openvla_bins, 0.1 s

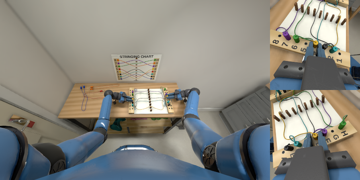R 323 63 882, -78 20 60, 25 -77 58, 22. L -38 91 866, 81 25 53, 15 79 -60, 14. Base. Camera 1597, 0 -61 -80

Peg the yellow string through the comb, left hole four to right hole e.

128 128 128 128 128 128 78 128 128 128 128 128 128 0 128 128 128
